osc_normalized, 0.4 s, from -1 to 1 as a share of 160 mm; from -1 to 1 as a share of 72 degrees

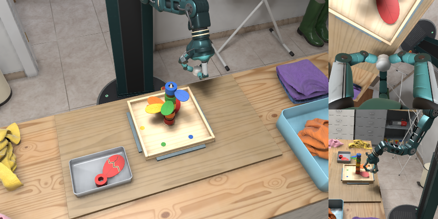R 492 196 149, 0 0 -100, -99 -13 0, 29, tips 0 -23 135, 20 11 135, -19 11 135. Camera 1278 -95 966, -61 13 -78, 18 98 3

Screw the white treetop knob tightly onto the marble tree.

[0.292, -0.305, 0.361, -0.001, 0.000, -0.072, 0.81, 0.000, 0.000, 0.000, 0.000, 0.000, 0.000, 0.000, 0.000, 0.000]
